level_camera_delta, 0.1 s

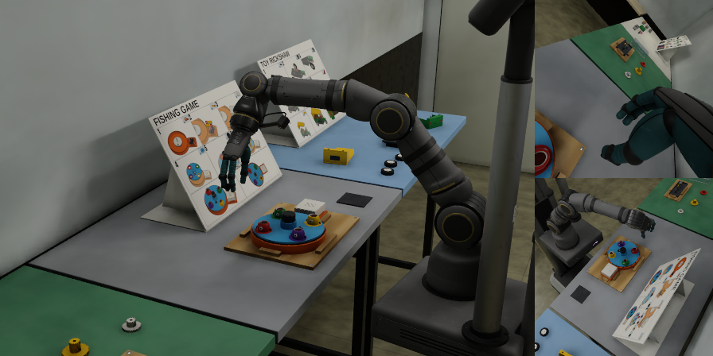R -68 599 1515, 0 100 0, -51 0 -86, 39, tips 13 14 105, 20 65 105, 6 66 106. Base. Camera 761, 0 36 93, 100 0 0

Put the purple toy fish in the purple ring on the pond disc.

done
